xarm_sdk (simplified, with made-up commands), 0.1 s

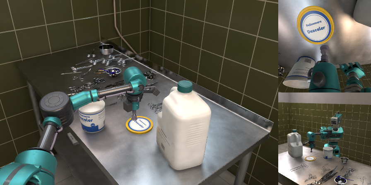R 561 -360 63, 0 0 -100, -73 -68 0, 40. Camera -261 -491 672, 86 12 -50, 13 -99 0
arm.set_servo_cartesian([560.7, -359.6, 63.2, 179.9, 0.2, -46.8])
arm.set_gripper_position(850)

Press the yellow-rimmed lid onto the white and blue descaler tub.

arm.set_servo_cartesian([566.8, -361.1, 61.2, 180.2, -0.1, -46.8])
arm.set_gripper_position(0)
